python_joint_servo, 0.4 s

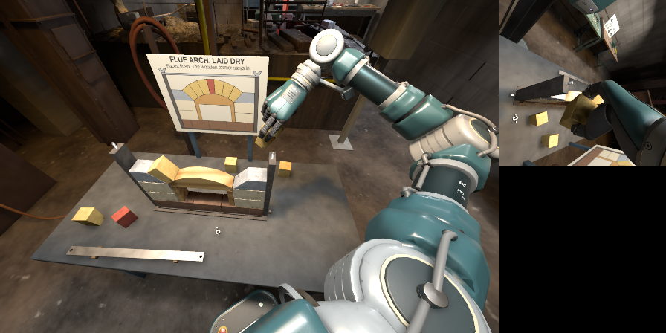R joints 88 79 -70 99 131 -89 -97, 450 -295 380, 36 17 -92, -43 90 0, 51, tips 15 14 125, 24 79 126, 6 80 125, -10 43 56, -22 42 51. Torso joints 683. Base. Camera 121 -43 682, 58 -32 -75, -48 -88 0
arm.servo_j([1.540, 1.384, -1.224, 1.724, 2.291, -1.551, -1.701])
arm.gripper.move(0.051)
arm.move_thumb(0.015, 0.014, 0.125)
arm.move_index(0.024, 0.079, 0.126)
arm.move_middle(0.006, 0.080, 0.125)
arm.move_ring(-0.010, 0.043, 0.056)
arm.move_little(-0.022, 0.042, 0.051)
torso.move(0.683)
base.move(0.000, 0.000, 0.000)

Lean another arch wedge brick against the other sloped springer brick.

arm.servo_j([1.424, 1.274, -1.282, 1.813, 2.345, -1.450, -2.049])
arm.gripper.move(0.036)
arm.move_thumb(0.018, 0.055, 0.112)
arm.move_index(0.022, 0.058, 0.121)
arm.move_middle(0.005, 0.060, 0.120)
arm.move_ring(-0.010, 0.042, 0.056)
torso.move(0.684)
